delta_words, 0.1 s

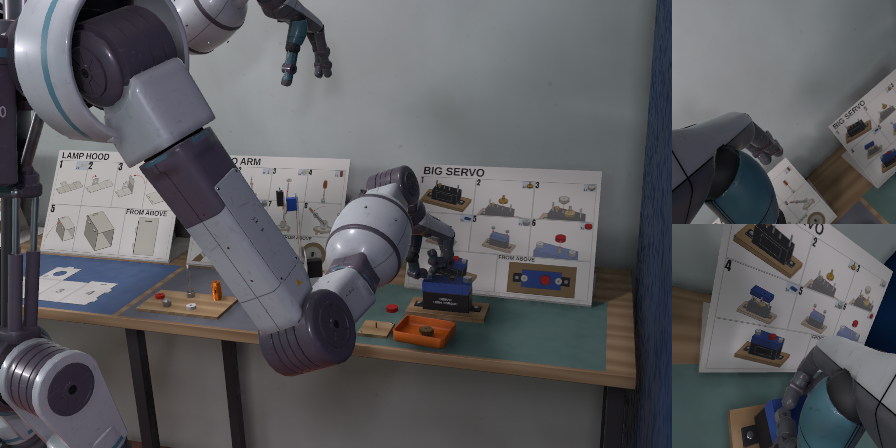R 173 625 1533, -3 100 1, 84 2 54, 2, tips 23 41 133, 27 73 135, 9 54 86. L -73 191 1643, 0 100 0, -52 0 -85, 119, tips 21 14 152, 30 -130 154, 6 -130 154. Base. Camera 704, -1 31 95, 100 5 0

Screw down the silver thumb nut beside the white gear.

R left 2 down 2 tipnear 1 cw 29 tipright 1 close 2t501503499i500497499m500500500 L away 1 B500500500
